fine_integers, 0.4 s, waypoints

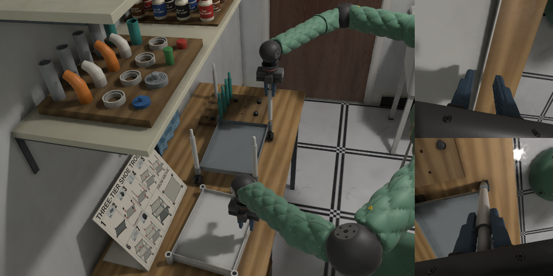R 724 -202 266, 0 0 -100, -100 -3 0, 20. L 697 392 90, -1 0 -100, -100 7 1, 30. Base. Camera 446 1259 1298, 29 -70 -65, -95 -30 -10
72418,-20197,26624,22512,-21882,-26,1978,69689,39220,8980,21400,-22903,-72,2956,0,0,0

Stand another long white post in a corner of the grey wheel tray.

72389,-20235,24423,22519,-21886,-23,0,69679,39218,8990,21398,-22904,-69,2956,2,0,4
